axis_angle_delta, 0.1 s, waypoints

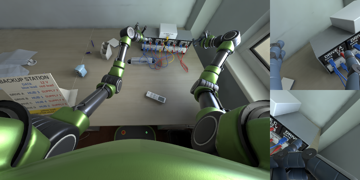R 814 -512 978, 97 3 -26, 20 -74 64, 0, tips 0 -38 147, 12 -59 82, -12 -59 82. L 876 -71 977, 93 -30 -23, -37 -74 -56, 126, tips 0 75 145, 12 -74 147, -12 -74 147. Base. Head 0 62. Camera 100 -2 1415, 47 0 -88, 0 -100 0

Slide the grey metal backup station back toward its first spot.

right position: 0.0 -0.1 0.0; thumb: 0.0 6.0 -1.1; index: 0.0 6.7 7.4; middle: 0.0 6.7 7.3
left position: 0.0 0.0 0.1; rotation: -0.17 0.06 -0.98 0.3; thumb: 0.0 0.1 0.0; index: 0.0 -0.1 0.0; middle: 0.0 0.0 0.0
base: 0.0 0.0 0.0
head: -0.1 0.0
